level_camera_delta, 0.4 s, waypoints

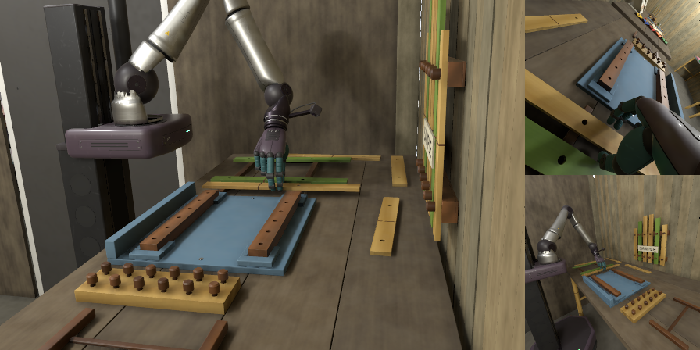R 24 334 1170, 0 100 0, -24 0 -97, 44, tips 15 18 124, 23 77 126, 6 77 125, -10 40 66, -21 39 60. Base. Camera 362, -1 26 97, 100 5 0

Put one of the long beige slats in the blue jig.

R500501500500500500491t500504500i500495500m500495500r500500500l500500500 B500500500
